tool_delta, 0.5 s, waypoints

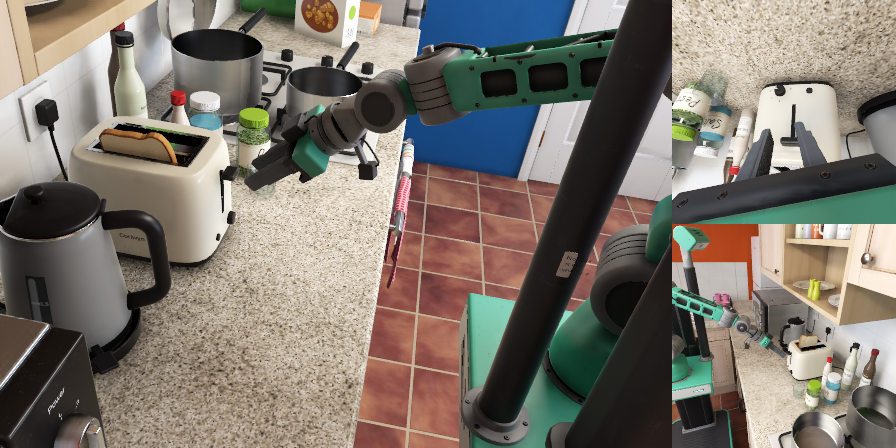R -74 508 831, -68 68 28, -16 24 -96, 32. Camera 661, 6 58 81, 99 -10 0

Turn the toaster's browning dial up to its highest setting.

R572501582543501456500
